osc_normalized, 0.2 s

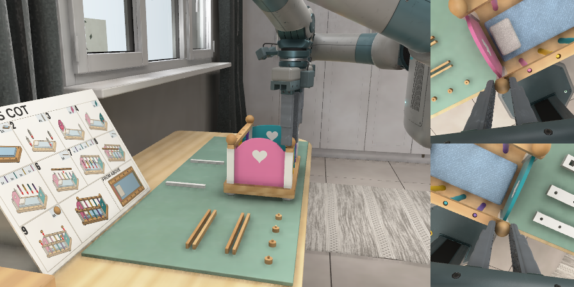R 401 -189 160, 0 0 -100, 27 -96 0, 25. L 400 81 160, 0 0 -100, -33 -95 -1, 25. Base. Camera 343 985 374, 25 -94 -24, -97 -25 0

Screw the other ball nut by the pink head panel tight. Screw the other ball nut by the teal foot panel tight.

[0.000, 0.000, 0.000, 0.000, 0.000, 0.000, 1.00, 0.000, 0.002, 0.000, 0.001, -0.001, -0.675, 0.99, 0.000, 0.000, 0.000]
